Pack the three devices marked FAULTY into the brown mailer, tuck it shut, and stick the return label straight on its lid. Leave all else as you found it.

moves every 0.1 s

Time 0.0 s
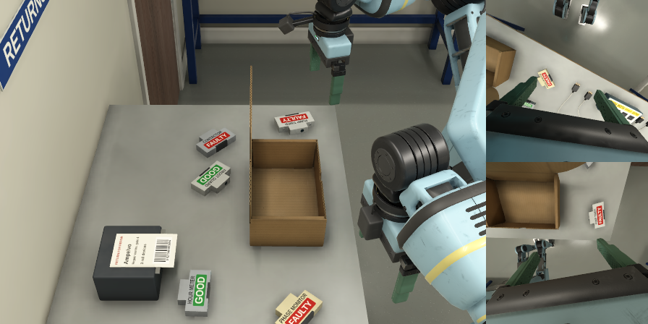C544 R542683497501600500476500597110e611643528 L552678381500600499524499403110e587649317

hold
B499498499
B498494496
B496489492
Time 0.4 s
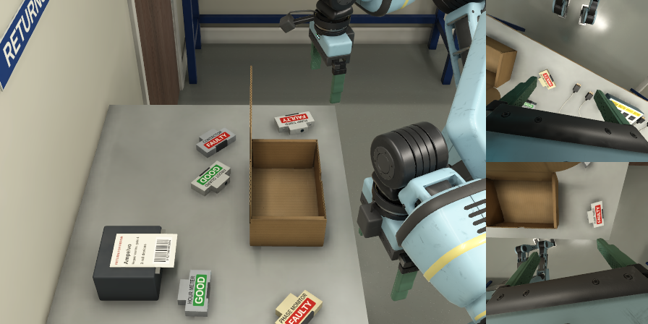C544 R542683499501600500476500597110e611643529 L552678383500600499523499403110e586649318

B493483487
B491478483
B489474480
B487470478
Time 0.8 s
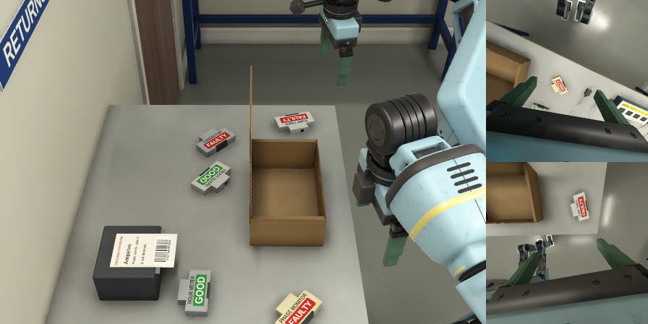C544 R549683516501600500482500598110e619643540 L552678399500600499518499402110e584649331

B486467475
B486465474
B485464473
B485464473
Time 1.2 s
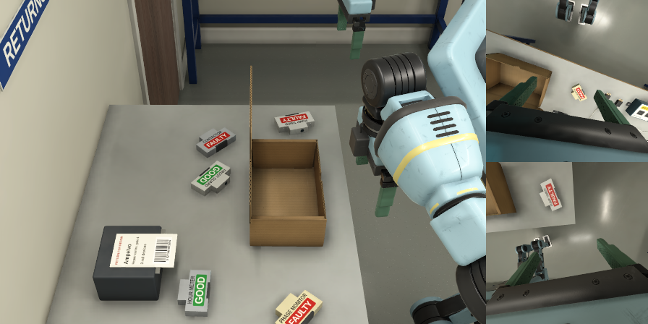C544 R561683540501600500489500599110e632643559 L554678424500600499510499400110e581649353

B485465473
B486466474
B487469476
B489472479
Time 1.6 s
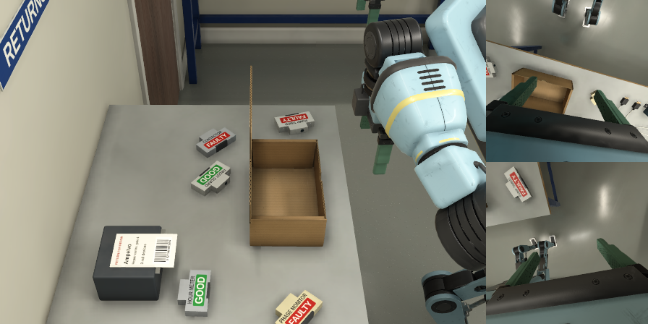C544 R574683563501600500497500600110e646643576 L559678447500600499502499400110e579649375

B490477483
B492481486
B494486490
B497492494
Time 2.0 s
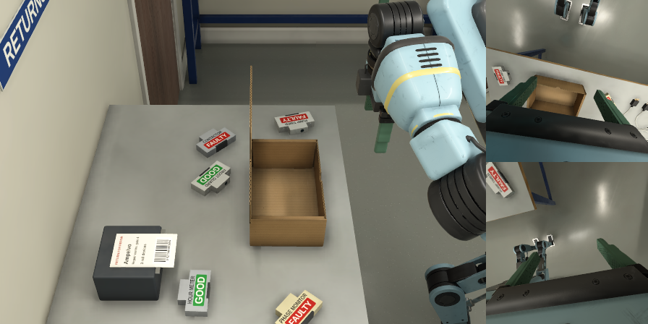C544 R581683574500600500501500600110e655643585 L562678458500600499499499400110e579649387

hold
hold
hold
hold
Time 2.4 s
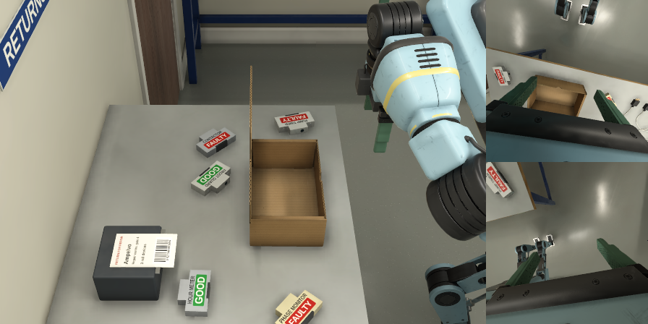C544 R581683573501600500501500600110e656643586 L561678458500600499498499400110e579649388

hold
R491508496494498506470 L494506490500496500470
R482517490488496513500 L486513478500491500500
R472527485482493521500 L478520465500486500500
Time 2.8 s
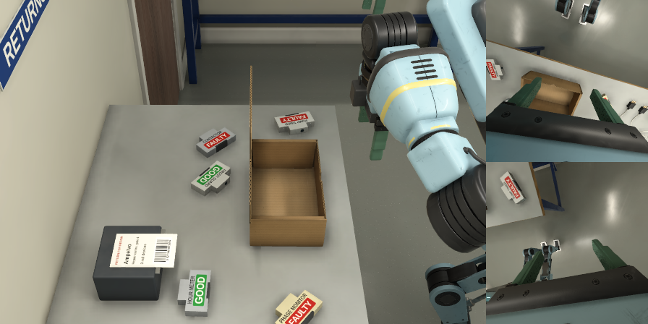C544 R576688571488599488496511599086e656649590 L558682452500600499507499400087e579650384

R465532482477491526500e504568536 L474525457500483500500
R466530481477491525500e504564528 L475524458500483500500
R471524483481493522500e505548516 L478521463500485500500
R473521484482494521500e507531508 L479519465500487500500
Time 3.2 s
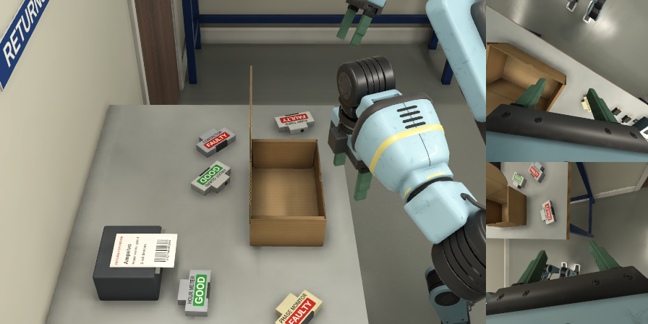C544 R562700563459580456475537590080e658674602 L547692435500600500530500405080e579657369

R470524481481492522500 L477521462500486500500
R466528479480491524500 L475524458500483500500e506513473
R462530474485492519500 L472527454500482500500e507514473
R461529468493494511500 L471528452500481500500
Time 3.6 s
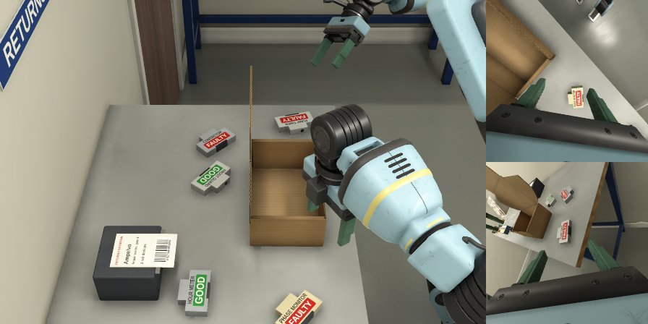C544 R547711552447552433452547575080e655685604 L536702417500600500553500415080e581663358

R468523466502496501500 L474525456500483500500
R479513472511498492500 L479520465500486500500
R486507479516501487500 L484515472499489501500
R487504481518502485500e442525487 L485515474499490501500
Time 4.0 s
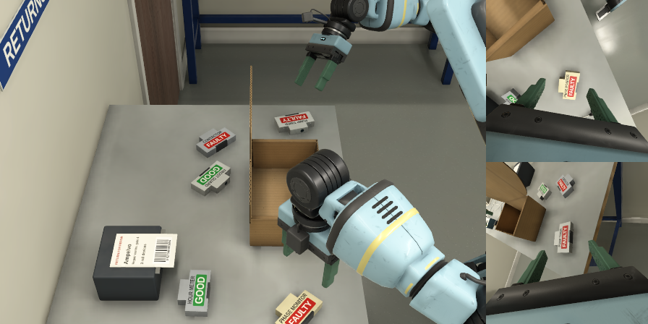C544 R538717541455568441455540580080e634701604 L528710402500600500569500428080e583669351

R488503480521503482500e432516478 L486514476500491500500
R489500479525503479500e424505468 L487512478500492500500
R490498478528504477500 L491508486500494500500
R491496477530504475500 L496504494
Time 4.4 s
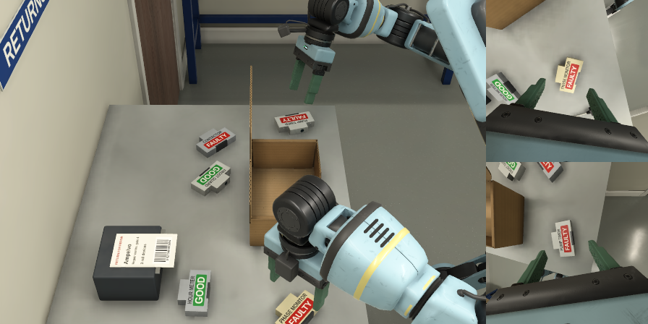C544 R534716531479594474469519593080e602704591 L523715395500600500576500435080e583672348

R494495479527503477500e440471450
R496496484521502482500e462469461
R498497492512501490500e482478478
Re494489492
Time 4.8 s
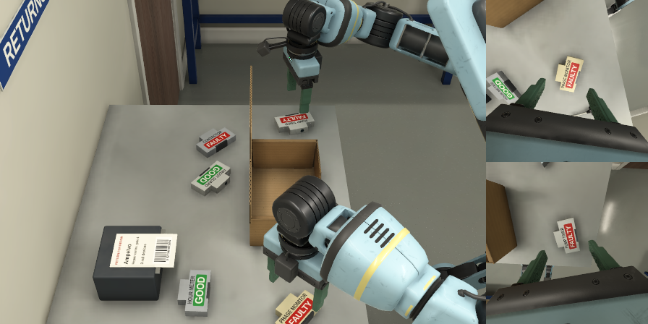C544 R532714525500600500473500596080e584692574 L523715394500600500576500435080e583672348

R500502501501500499500
R500501501
hold
hold
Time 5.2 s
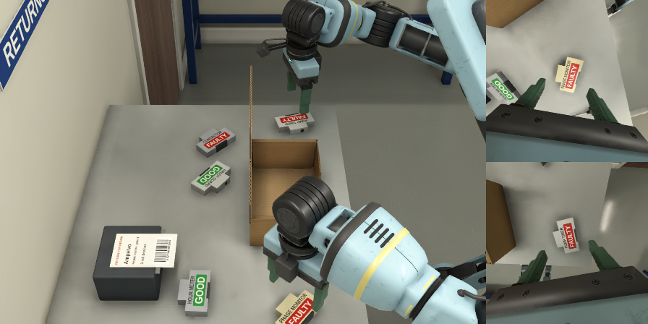C544 R532715526500600500473500596080e584691573 L523715394500600500576500435080e583672348

R499512499e503502504 L501509501
R498525499499500500500e504502506 L501520501
R498532499e506501508 L501528500e500511495
R499531498e506503507 L501528501e501509495
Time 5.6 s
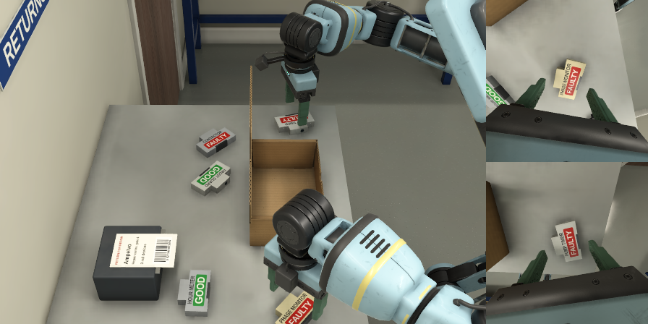C544 R531725525500600500473500596080e585692576 L523723395500600500576500435080e583675347

R500529499e504507505 L501525501e500507497
R500525500500500500470 L501522500500501500470e500508497
R499514500 L500512500e501506497
R500505500
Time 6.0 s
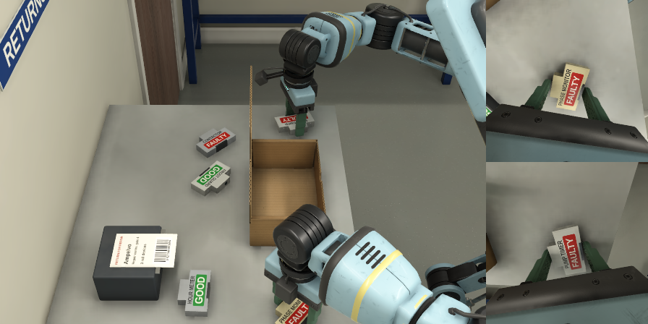C544 R531734525500600500473500596056e586695577 L524731395500600500576500435056e583678346

L500500500
hold
hold
R500498500500500500494 L500498500500500500494
R500491500 L500487500
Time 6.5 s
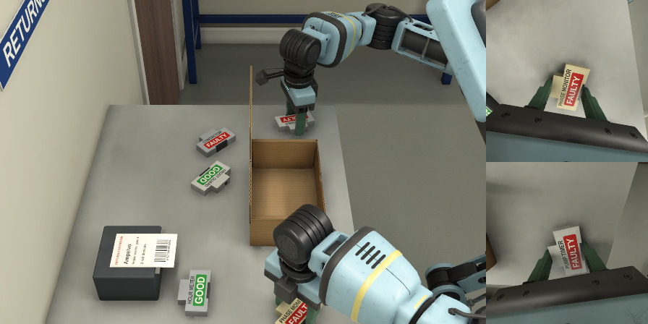C544 R531733525500600500473500596056e586695577 L524730395500600500576500435055e583679346

R500481500 L500473500
R500468500e499477497 L500457500
R500459500e500467497 L500447500
R500454499e503459495 L501452500
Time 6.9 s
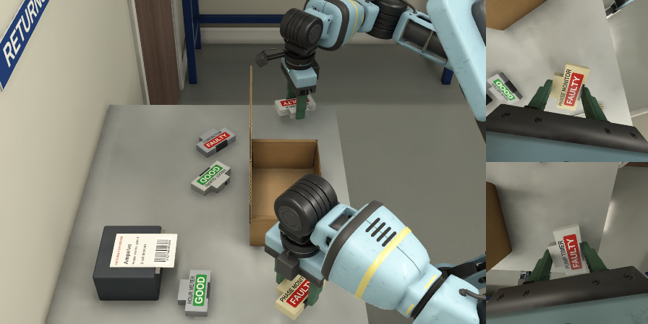C544 R531719525500600500474500596055e586686576 L523712395500600500576500435055e583672348

R501457499e503464494 L501465500
R500464500e502471493 L500481500
R500476500e504479496
R500488500e503488498
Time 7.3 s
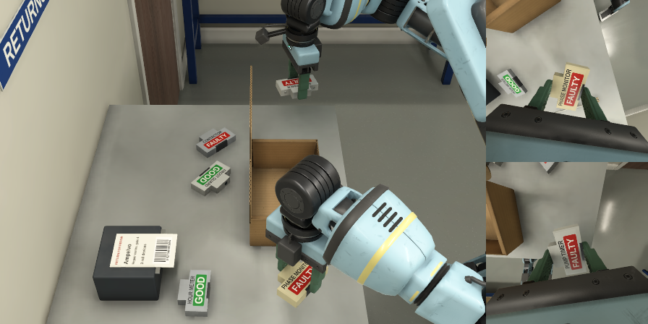C544 R531705525500600500474500596055e587674573 L524705395500600500576500435055e584668350

hold
hold
R498500489500501500500
R496500476500503500500
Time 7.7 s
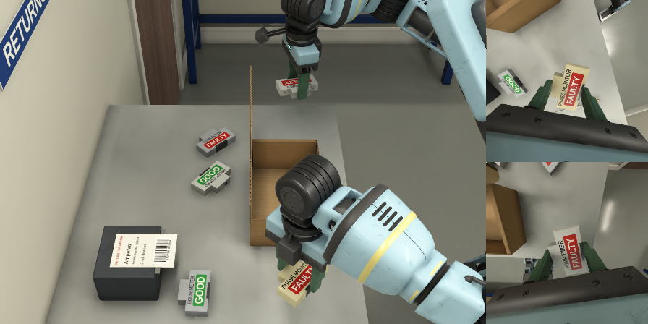C544 R531705522500600500475500597055e587672572 L524705395500600500576500435055e584668350

R494500460500506500500
R492499450500508500500e480493466
R490499444500508500500e480492460
R490499442500508501500e481492456 L500499500
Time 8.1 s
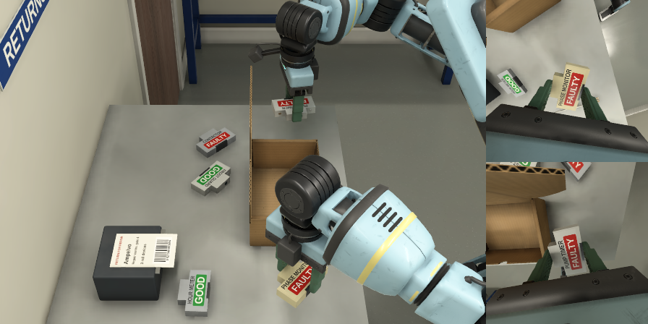C544 R527705500500600500485500599055e579670558 L524705395500600500576500435055e584668350

R491500441500508500500e484492453
R491501442499508500500
R491507445499508501500
R492517452500507501500
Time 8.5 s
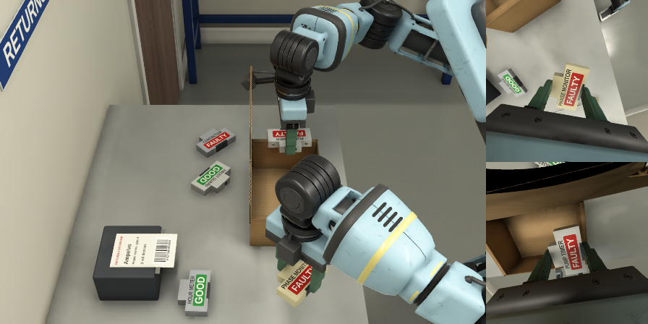C544 R523707476500600500497500600055e572668537 L524705395500600500576500435055e584668350

R494531468500505500500
R497543484e494519494
R499546496e495521505 L500500501
R500540500e496518506
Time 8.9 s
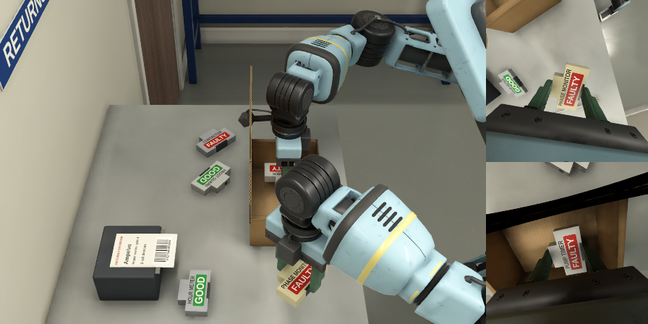C544 R522725470500600500500500600055e569675531 L523705395500600500576500435055e584668350

R500531501
R500522500
R500512500
hold
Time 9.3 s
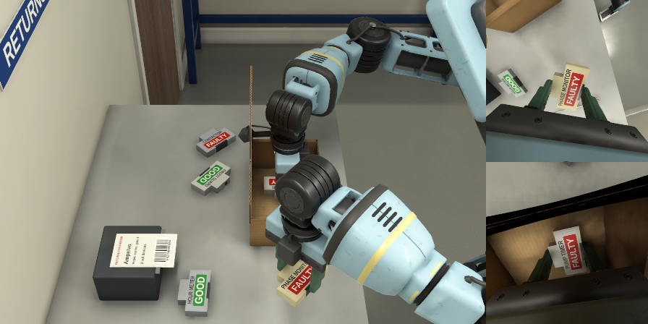C544 R522733470500600499500501600055e568680533 L523705395500600500576500435055e584668350

hold
R500500500500500500511
hold
hold
hold
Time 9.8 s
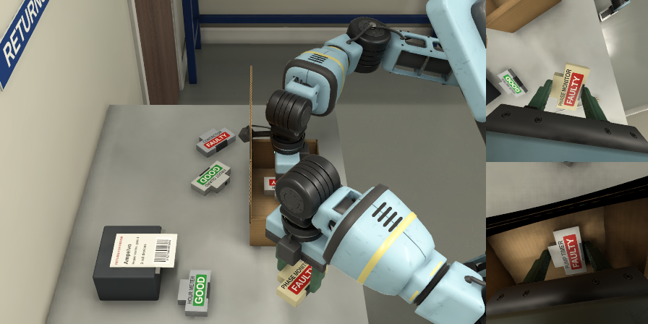C544 R522733470500600499501501600066e568681533 L524705395500600500576500435055e584668350

R500498500 L500500502
R500489500 L500500511500505500500
R500476500 L500500523500510500500
R500462501 L500499538500517500500
